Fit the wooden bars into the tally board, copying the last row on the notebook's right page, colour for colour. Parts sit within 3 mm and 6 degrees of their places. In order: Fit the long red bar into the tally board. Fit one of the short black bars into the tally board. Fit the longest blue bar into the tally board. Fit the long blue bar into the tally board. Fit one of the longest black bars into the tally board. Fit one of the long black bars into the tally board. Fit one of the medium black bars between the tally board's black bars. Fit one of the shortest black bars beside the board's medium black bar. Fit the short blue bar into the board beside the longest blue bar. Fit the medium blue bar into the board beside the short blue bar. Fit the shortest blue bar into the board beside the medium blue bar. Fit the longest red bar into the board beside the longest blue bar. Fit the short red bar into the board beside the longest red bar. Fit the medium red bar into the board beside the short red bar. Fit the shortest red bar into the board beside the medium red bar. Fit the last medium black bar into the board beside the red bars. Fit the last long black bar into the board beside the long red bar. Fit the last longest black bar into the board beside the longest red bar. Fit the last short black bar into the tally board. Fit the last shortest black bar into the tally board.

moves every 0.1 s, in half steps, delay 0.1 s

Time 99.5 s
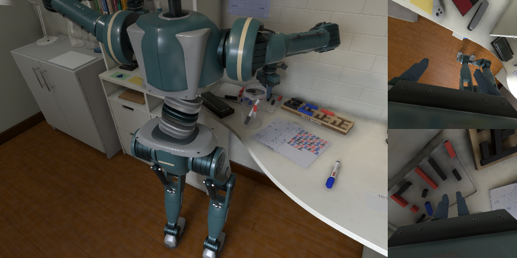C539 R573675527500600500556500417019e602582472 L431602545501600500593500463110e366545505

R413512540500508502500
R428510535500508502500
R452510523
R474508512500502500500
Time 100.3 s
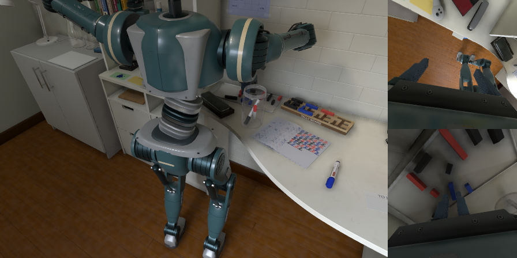C539 R554678536500600500551500414019e593586483 L431602545501600500593500463110e366546505

hold
hold
hold
R502508500500502500500
R502518500
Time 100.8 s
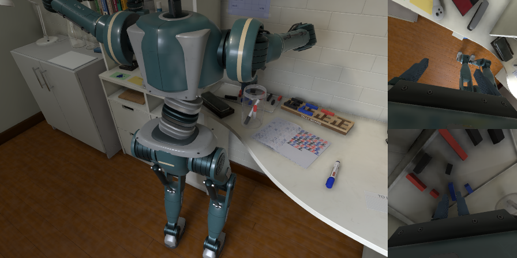C539 R555679536500600500550500414019e593587483 L431602545501600500593500463110e366546505

R502526500
R500526502
R500520500
R500512500
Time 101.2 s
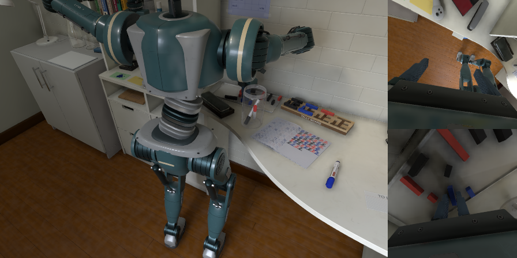C539 R555684536500600500550500413019e592590484 L431602545501600500593500463110e366546505

hold
R500502500
R500500500500500500481
hold
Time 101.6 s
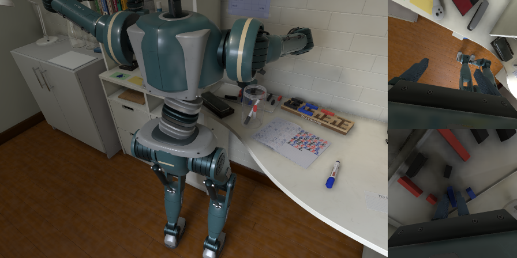C539 R555685536500600500550500413014e592591484 L431602545501600500593500463110e366546505

R500500500
hold
R500498500
R500492500
R500482500
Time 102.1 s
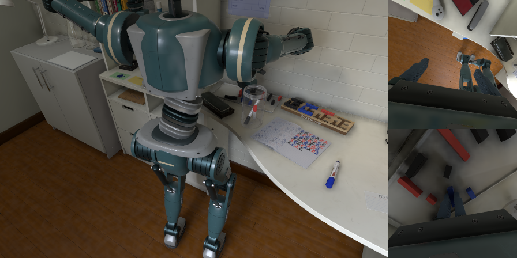C539 R555685536500600500550500413010e592590484 L431602545501600500593500463110e366546505

R500470500e506476499
R502462500
R515468493500498500500
R533476484
